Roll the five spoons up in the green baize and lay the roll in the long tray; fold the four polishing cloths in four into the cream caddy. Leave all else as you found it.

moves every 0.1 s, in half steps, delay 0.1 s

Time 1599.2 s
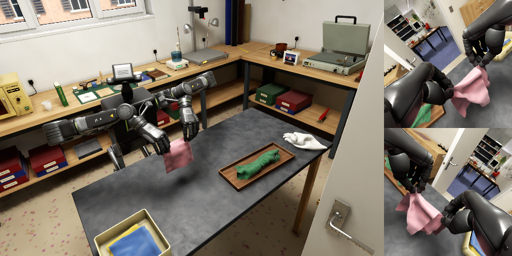C533 R461648446526597500578479442000t519540623i522555626m505553625r487548622l473550610e352620450 L483647462493597475469522593000t514461624i520447626m504446627r488453622l472451609e514622567

hold
hold
Lt503481493i500512495m500508496
Lt503483494i500510496m500507496
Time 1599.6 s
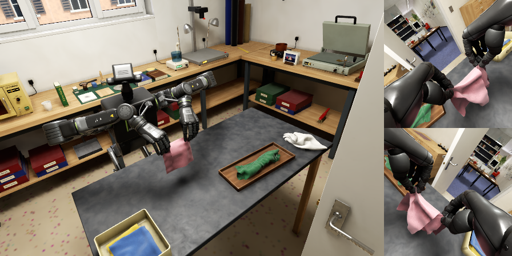C533 R461648446526597500578479442000t519540623i522555626m505553625r487548622l473550610e352620450 L483647462493597475469522593000t514461624i520448626m504446627r488453622l472451609e513622567

hold
hold
L499498502
hold
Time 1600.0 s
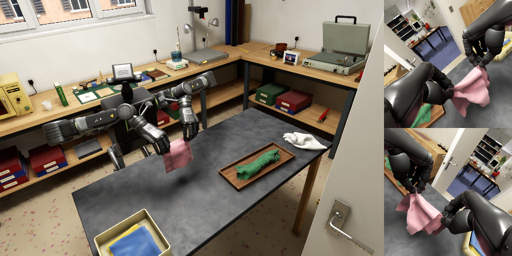C533 R461648446526597500578479442000t519540623i522555626m505553625r487548622l473550610e352620450 L483647462493597475469522593000t514461624i521448626m504446626r488453622l472451609e513622567

hold
hold
hold
hold
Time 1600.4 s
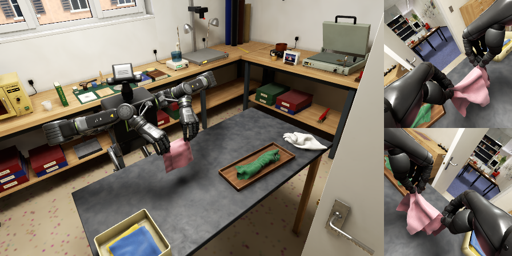C533 R461648446526597500578479442000t519540623i522555626m505553625r487548622l473550610e352620450 L483647462493597475469522593000t514461624i521448626m504446626r488453622l472451609e514622567

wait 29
B500499500
B500493500
B500483500
B499472500
B499462500
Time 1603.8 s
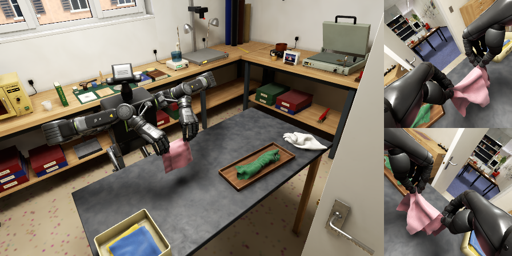C533 R459648444525597499578479442000t519540623i522555626m505553625r487548622l473550610e346620446 L481647460493596475469522592000t514461624i521448626m504446626r488453622l472451609e508622563

B499453499
B499446500
B499441500
B499438500
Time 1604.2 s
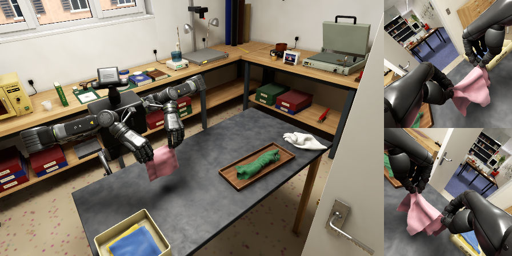C533 R443648433526597499578479441000t519540623i522555626m505553625r487548622l473550610e333620437 L465647449493597475469522593000t514461624i521448626m504446626r488453622l472451609e495621554

B498436499
B498436500
B499438500
B499442500
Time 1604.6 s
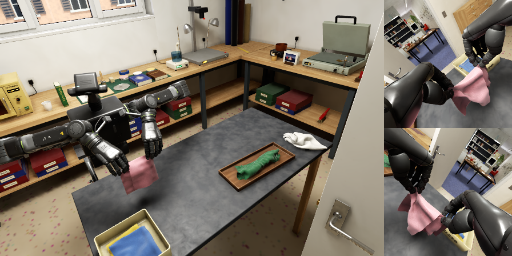C533 R420648417526597499578479441000t519540623i522555626m505553625r487548622l473550610e310620421 L442647433493597475469522593000t514461624i521448626m504446626r488453622l472451609e472622538

B499447499
B499455500
B499463500
B499472500
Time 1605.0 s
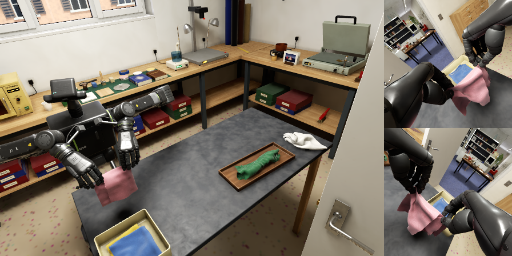C533 R399648402526597500578479441000t519540623i522555626m505553625r487548622l473550610e289620406 L421647418493597475469522593000t514461624i521448626m504446626r488453622l472451609e451622523

B500483500
hold
hold
hold
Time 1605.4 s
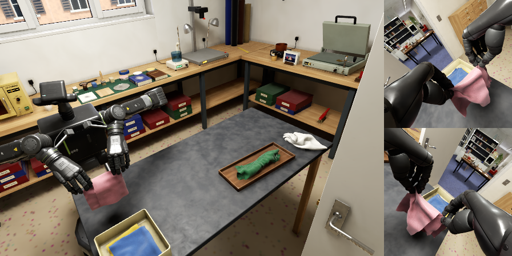C533 R394648399526597500578479441000t519540623i522555626m505553625r487548622l473550610e285620403 L416647415493597475469522593000t514461624i521448626m504446626r488453622l472451609e447622520

hold
hold
hold
hold
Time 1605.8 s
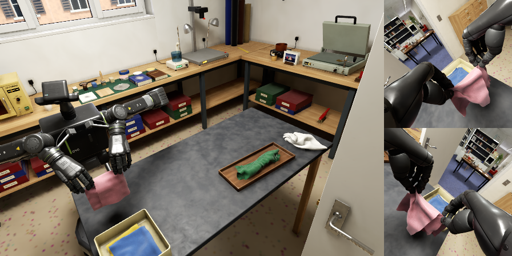C533 R395648399526597499578479441000t519540623i522555626m505553625r487548622l473550610e285620404 L417647416493597475469522593000t514461624i521448626m504446626r488453622l472451609e447622520

hold
hold
hold
hold
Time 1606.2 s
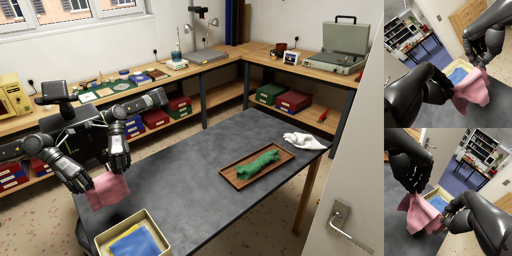C533 R395648399526597499578479441000t519540623i522555626m505553625r487548622l473550610e285620404 L417647415493597475469522593000t514461624i521448626m504446626r488453622l472451609e447622520

hold
hold
R503498497498500499500 L503498497498500499500
R508496490496500499500 L508496490497500497500
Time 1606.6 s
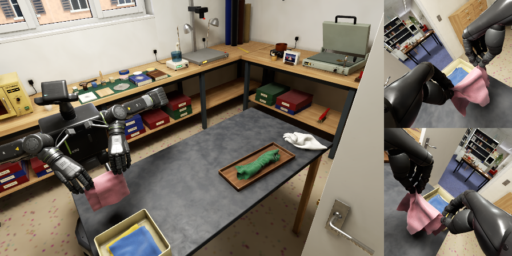C533 R395648399526597499578479441000t519540623i522555626m505553625r487548622l473550610e285620404 L417647415493597475469522593000t514461624i521448626m504446626r488453622l472451609e447622520

R517496478495500496500 L517496478495500496500
R523494468493500495500 L523496468493500495500
R531494458490500492500 L531496458489500494500
R535492453488500491500 L535496453488500491500
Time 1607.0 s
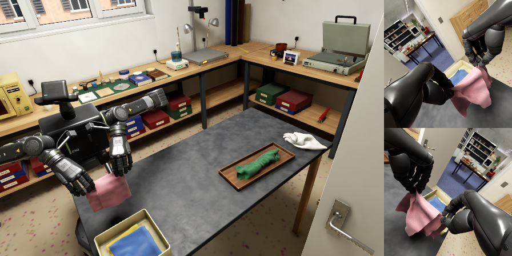C533 R398648395528596497578476442000t519540623i522555626m505553625r487548622l473550610e287621403 L420647411495596472470525592000t514461624i521448626m504446626r488453622l472451609e447623518

R538494450486500491500t501531484 L538496450488500491500t503482493i499511496m501507497
R537492452486500491500e528506500 L538496450488500491500t503478491i499513494m501508496e493506474
R538494450488500491500e530506501 L538496450488500491500t504475489i499515494m501509496
R537492452488500491500i497479491 L539494453488498491500t504472487i498517493m500510495
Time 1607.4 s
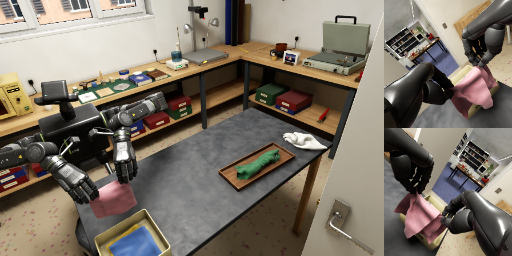C533 R405647385533594489576467445000t519540623i522555626m505553625r487548622l473550610e292623402 L427647401500594465471533590000t514461624i521448626m504446626r488453622l472451609e446625513

R535496453488500491500 L537496454488498493500t505469484i497518491m500511494
R537498454488500491500 L537500454488500493500t505466482i495519491m500512494
R534502455488500491500t500532484m499491496 L536502456488500491500t504469484i494516492
R535502458488500491500 L535502458488500491500t505467482i495519491
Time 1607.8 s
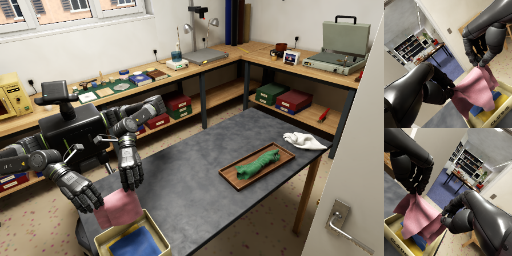C533 R413646375538591482575459448000t520540623i524555626m505553625r487548622l473550610e298625402 L435646391505591458473541587000t515460624i524449626m503447626r488453622l472451609e444627508

R533502459488500491500m500490495r500499500 L533502459488500491500
R533502459488500491500i495478490l500499500e533514502 L533502459488500491500t505468483e488512474
R531504458488500491500t500532483e535514505 L534504460488500491500
R533502459488500491500i495477490 L534502460488500491500
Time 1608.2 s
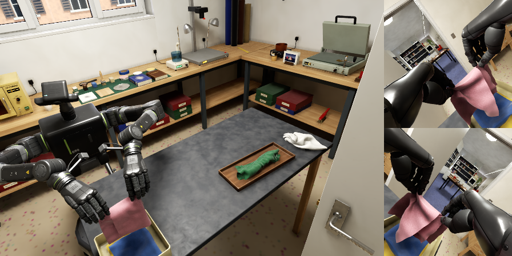C533 R421647364543587475572450452000t520540624i524556627m504553625r487547622l473549610e306629402 L443647380510587451476550583000t514458623i523448626m503448625r488453622l472451609e442631501

R529506462490502492500m500490495 L531508463489498494500
R528506466492502493500 L528506466491498495500
R524508471494500493500 L523508472493500495500
R521510474493500495500t501533483 L522510476493500495500t505471485i496518491
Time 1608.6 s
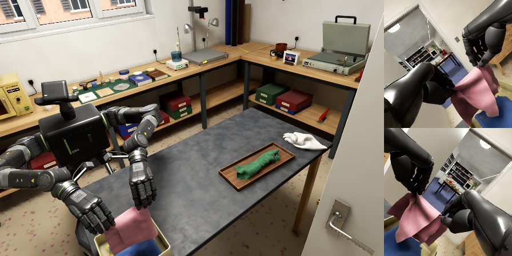C533 R427648357547583470570445454000t519540624i523556627m503552625r487547622l473549610e311632403 L449648373514583446478555580000t514458623i523448626m503448625r488453622l472451609e440634497

R517512477495500496500m502490495 L519512477495500496500t503479491i496514494m502507497
R517512478495500496500 L519512479495498496500t503486495i497510496m502505498
R513512482 L515510482t503486495
R510510485496502499500i496476489 L514510486496500499500
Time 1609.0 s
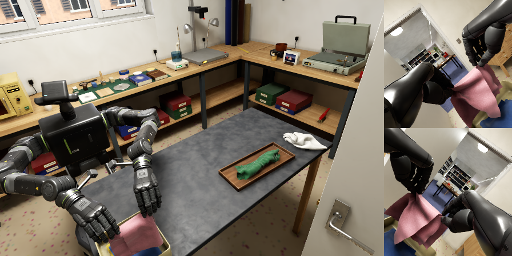C533 R432651351549581467568441457000t519541624i523556627m504553626r487547622l473549610e318637404 L454651367516581443479559578000t513458624i521447626m503447626r488453622l472451609e437638491

R508504490 L508506490496500499500
R507502494498500499500 L504502495
L500500500
hold
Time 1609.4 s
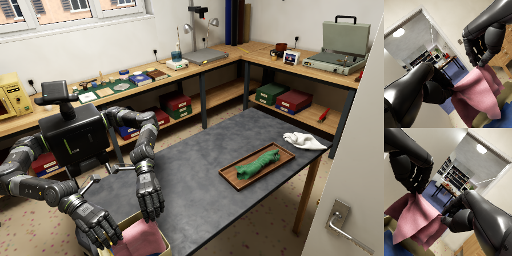C533 R433653349549580466568440457000t519541624i523556627m504553626r487547622l473549610e320638405 L455653365516580442480560577000t514458624i521447626m504447626r488453622l472451609e436640490

R497498503
hold
hold
hold
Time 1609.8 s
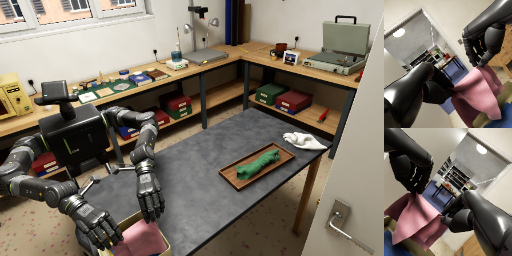C533 R434653349550580466568440457000t519541624i523556627m504553626r487547622l473549610e321638405 L455653365516580442479560577000t514458624i521447626m504447626r488453622l472451609e436640490

hold
R496496505
hold
hold
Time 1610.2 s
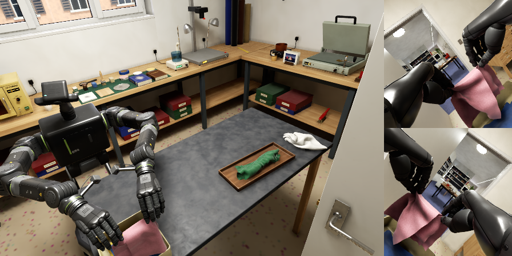C533 R434653349550580466568440457000t519541624i523556627m504553626r487547622l473549610e320638405 L456653365516580442479560577000t514458624i521447626m504447626r488453622l472451609e436640489

L499498504
hold
R499498504
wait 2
R493496508 L495496509
R489494513502500501500 L489494513502500501500
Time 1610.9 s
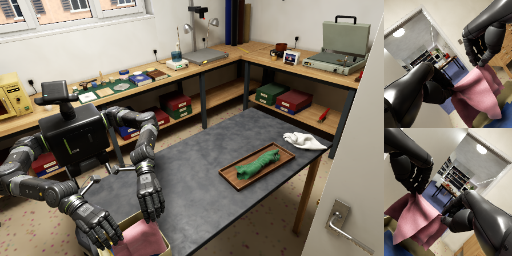C533 R433653349550580466568440457000t519541624i523556627m504553626r487547622l473549610e320638405 L455653365516580442479560577000t514458624i521447626m504447626r488453622l472451609e436640490

R481490523504500501500e481484495 L481488521504500501500
R474486531505500504500 L474486529507500505500
R469482537507500505500 L468482539507500505500
R465482542508500507500 L466482545509500505500e517476530
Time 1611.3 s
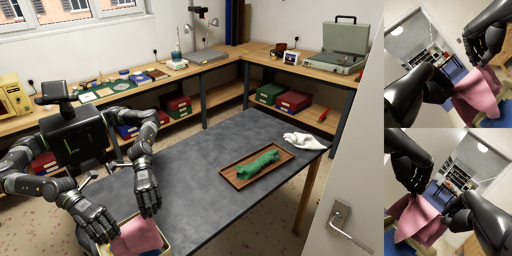C533 R430651353548582468569442456000t519541624i523556627m504553626r487547622l473549610e316635404 L452651369515582444478558579000t514458624i521447626m504447626r488453622l472451609e438638493

R464482544510500508500 L464482544511500506500t503482492i498513494m501507496e512474530
R463482546510500508500 L464482544510502508500t504479491i498515494m501508496e512478526
R461482547511500506500 L462482545510502508500t504475488i498517492m501509495e510476530
R460488549510500508500 L460488549510500508500t505473487i499519492m501510495e511478532
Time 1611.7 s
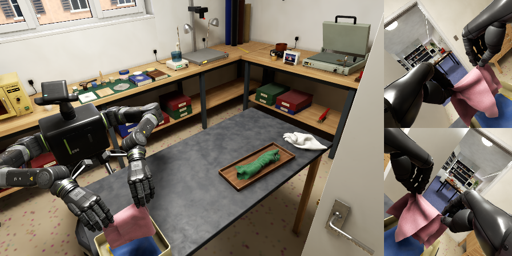C533 R422648363544586474571449452000t519540624i523556627m504553626r487547622l473549610e306630402 L444648379510586450476551583000t514458624i522447626m504447626r488453622l472451609e442632501

R459488553512500509500 L459488553510500508500t505470484i497521490m501511494e514484531
R458494555512500509500 L457494557512500509500t504471485i494517492e512488530
R457496557512500509500 L457494557514500509500t505470484i496519491e510488530
R457498557511500511500 L455496556514500509500t506469483i496520490m500512494e508484531
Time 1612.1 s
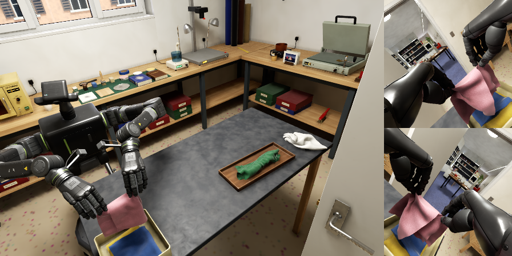C533 R415647372540589480573455448000t519540624i523556627m504552626r487547622l473549610e300627402 L437647388507589456473545585000t514457623i523449626m504447626r488453622l472451609e444629506

R457498558513498511500 L455498556512502509500e508484531
R457498558514498509500 L457498558512502507500t506469483
R457494558512500509500 L457496558512500509500
R457498558512500509500e473484505 L457498558514500509500
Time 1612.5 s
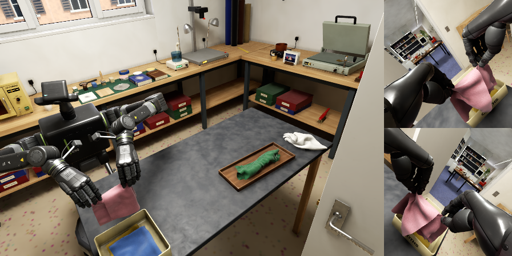C533 R407647384535593487576464446000t519540624i523556627m504552626r487547622l473549610e294624402 L429647399501593463472536589000t513457623i522448626m502448626r488453622l472451609e446626513

R460500555512500509500e473486505 L460500555512500509500
R463504552512500509500e479488505 L463502552511500506500
R466508551510500508500 L466508551511500506500t506472485i497519491m503510495
R468512550508500507500 L470510551511500506500t506475488i497517493
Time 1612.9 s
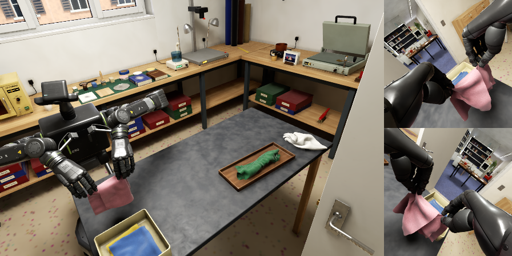C533 R399648395530595494577473443000t519540624i523556627m504552625r487547622l473549610e288621403 L421648410497595470470528591000t513457623i522448626m502448626r488453622l472451609e447624518

R471512549508500507500 L473514550508500507500t504482493i498513495m503507497
R473512550509500505500 L471514549508500507500t503484494i497511496e506498524
R473514550509500505500 L471514549509500505500t503485495e505496526
R471514549507500505500 L471512549509502505500i496512495m500508496e503494525
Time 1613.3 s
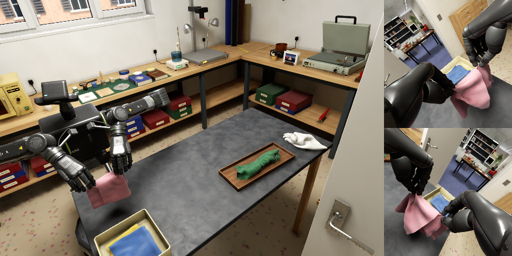C533 R394651404526597500578479441000t519540624i523556627m504552625r487547622l473549610e285621403 L416651420492597475468521592000t514457624i523449626m504447626r488453622l472451609e449624523

R471514549506500507500 L473514548509500505500t503484494
R473512548508498507500 L473514548509500505500m500509496
R475512544508500507500 L475512544507500505500
R480510537507500505500 L477510538505500504500
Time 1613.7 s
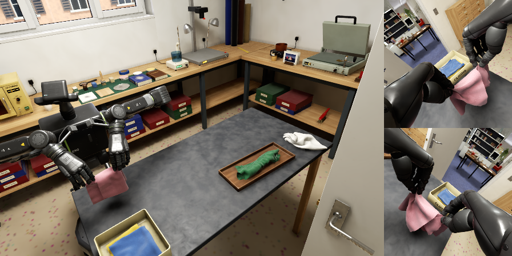C533 R388654415521598505579486441000t519540624i523556627m504552625r487547622l473549610e282620404 L410654431489597481468515594000t512457624i521448626m502447627r488453622l472451609e450623529

R483508528e494494504 L483506528505500504500
R489504519 L489504519
R494500511502500501500
hold
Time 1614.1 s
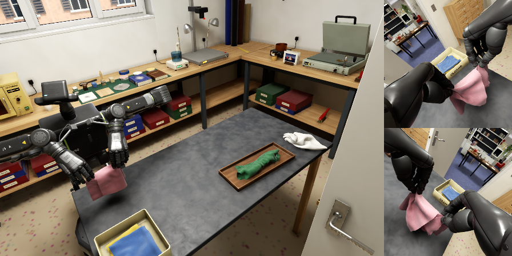C533 R385656419521598507579488440000t519540624i523556627m504552625r487547622l473549610e281619404 L407656435487598483467512594000t512457624i521448626m502447627r488453622l472451609e451624531

L497498501
hold
hold
R497498501
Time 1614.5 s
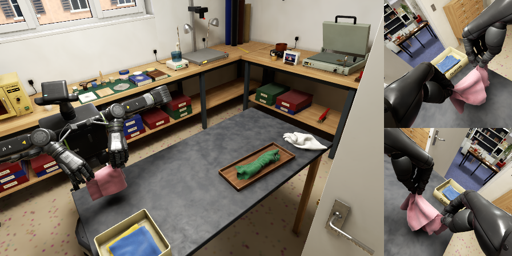C533 R385656419520598507579488440000t519540624i523556627m504552625r487547622l473549610e281619404 L407656435487598483467512594000t512457624i521448626m502447627r488453622l472451609e450624531

hold
R498500499
hold
hold
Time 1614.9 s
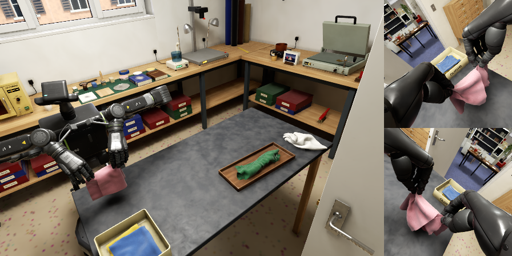C533 R385656419520598507579488440000t519540624i523556627m504552625r487547622l473549610e281619404 L407656435487598483468512594000t512457624i521448626m502447627r488453622l472451609e450624531

hold
hold
hold
B500505500
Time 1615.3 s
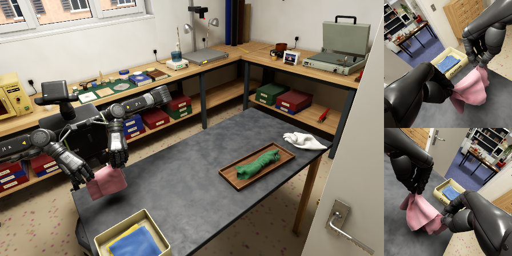C533 R385656419520598507579488440000t519540624i523556627m504552625r487547622l473549610e281619404 L407656435487598483468512594000t512457624i521448626m502447627r488453622l472451609e450624531

B500514500
B499526500
B499538500
R507496509 B498548500
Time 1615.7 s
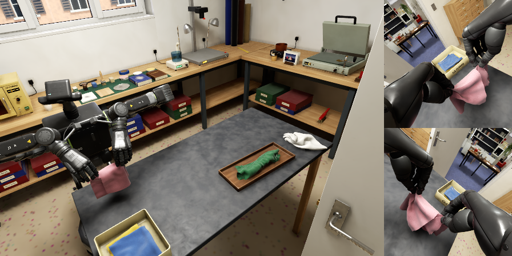C533 R393656424521598508579488440000t519540624i523556627m504552625r487547622l473549610e289619411 L415656440487598483468512594000t512457624i521448626m502447627r488453622l472451609e459624537

B498555500
B498560501
B498561501
B498561500
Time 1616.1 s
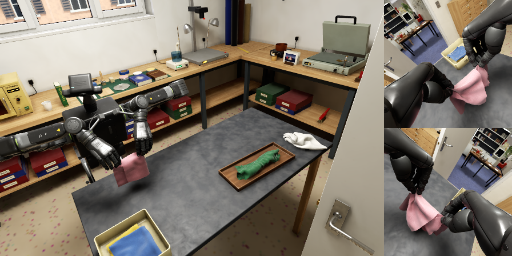C533 R411656439520598507579488440000t519540624i523556627m504552625r487547622l473549610e304619422 L433656455487598483467512594000t512457624i521448626m502447627r488453622l472451609e473624549

B499559500
B499555500
B499548500
B499538500
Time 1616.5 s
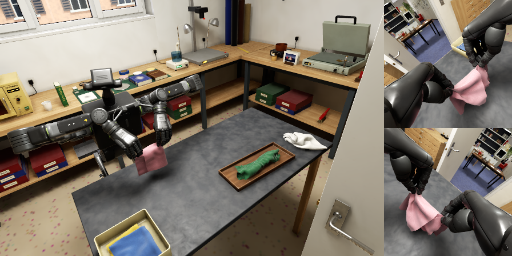C533 R433656456520598507579488440000t519540624i523556627m504552625r487547622l473549610e327619441 L455656471486598483467512594000t512457624i521448626m502447627r488453622l472451609e497624567

B499527501
B499514500
hold
hold
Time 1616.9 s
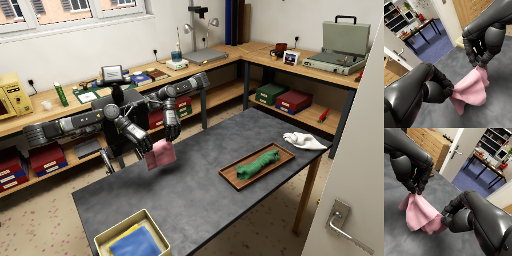C533 R438656460520598507579488440000t519540624i523556627m504552625r487547622l473549610e333620445 L460656476487598483467512594000t512457624i521448626m502447627r488453622l472451609e503623571

hold
hold
hold
hold
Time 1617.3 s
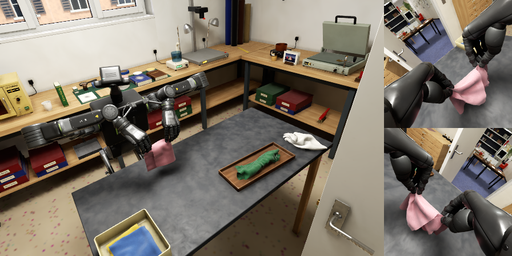C533 R438656460520598507579488440000t519540624i523556627m504552625r487547622l473549610e333619445 L460656476487598483467512594000t512457624i521448626m502447627r488453622l472451609e503624572

hold
hold
hold
hold
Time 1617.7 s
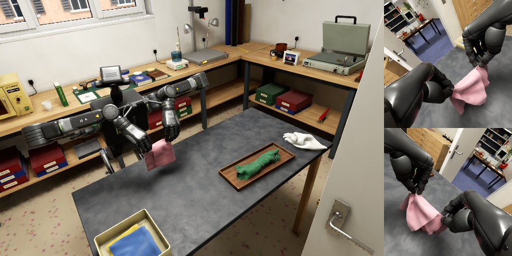C533 R438656460520598507579488440000t519540624i523556627m504552625r487547622l473549610e333619445 L460656476487598483467512594000t512457624i521448626m502447627r488453622l472451609e503624572

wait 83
R497500503 L497500501
R495504502 L495504502
R490510503502500501500 L490510503502500501500
R486516503503500503500 L486516503504500501500
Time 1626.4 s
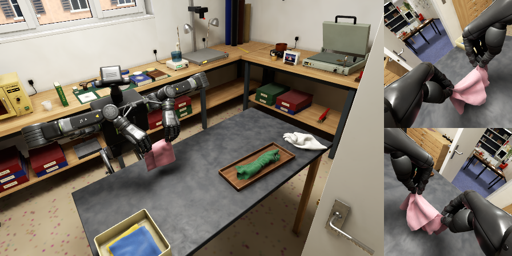C533 R438656460520598507579488440000t519540624i523556627m504552625r487547622l473549610e333619445 L460656476487598483467512594000t512457624i521448626m502447627r488453622l472451609e503624572

R483522504503500503500 L483522504504500501500
R482526504503500503500 L482524504503500503500
R480526503504500501500 L482526504503500503500
R480526503505500504500 L482526504505500504500
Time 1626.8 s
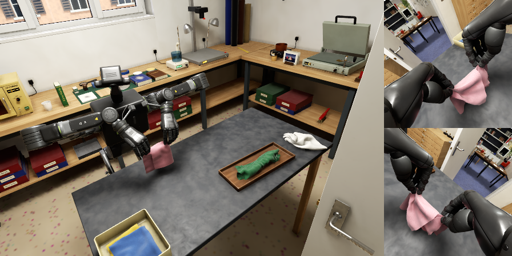C533 R434661460518598510579491440000t519540624i523556627m504552625r487547622l473549610e330622444 L456661476485598485467509594000t512457624i521448626m502447627r488453622l472451609e503625570

R484526503505500504500 L483526504
R489526502505500504500 L487524501504500501500
R496524499505498504500 L494524498505500504500
R502522494505498504500 L504524495507500505500
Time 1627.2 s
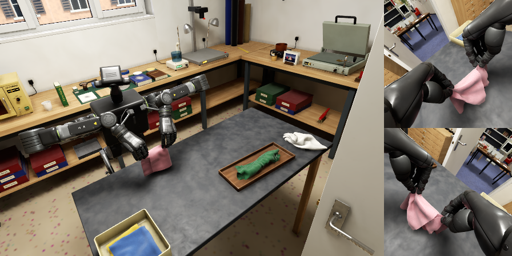C533 R432667461516598513580495440000t519540624i523556627m504552625r487547622l473549610e329625443 L453667477483598488467506594000t512457624i521448626m502447627r488453622l472451609e503627567

R512520492505500504500 L514522492507500505500
R519520490505500504500 L519520490505502504500
R521520489507500505500e525502497 L521520489505500504500e503510499
R522520487507500505500 L523520490507500505500
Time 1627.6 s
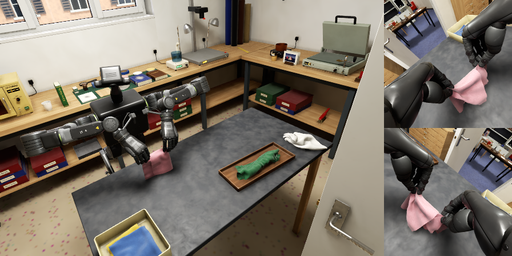C533 R434671459514598516580499440000t519540624i523556627m504552625r487547622l473549610e331627442 L456671475480598492467501594000t512457624i521448626m502447627r488453622l472451609e504629566

R522520487507500505500 L522520487507500505500
R522522487507500505500 L522522487509500505500
R525524486509500505500 L525522486509500505500
R525522486508500507500 L525522486508500507500
